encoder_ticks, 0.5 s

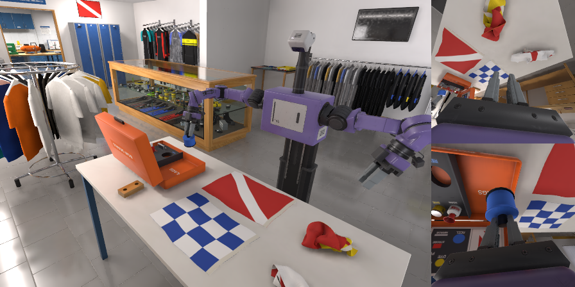R joints 138 92 47 114 -66 -87 33, 487 -408 254, 36 11 -93, -28 96 0, 21. L joints 155 85 40 86 -30 -107 -17, 490 489 357, 28 -38 -88, 80 60 0, 20. Torso joints 825. Base. Camera 1297 604 776, -65 -64 -41, -71 71 2
3617,3090,2584,3351,1293,1061,2423,21,3817,3015,2499,3027,1707,834,1853,20,825,0,0,2048

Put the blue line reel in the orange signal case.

3616,3141,2585,3339,1248,1070,2412,13,3817,3015,2500,3028,1706,833,1854,20,825,0,0,2048
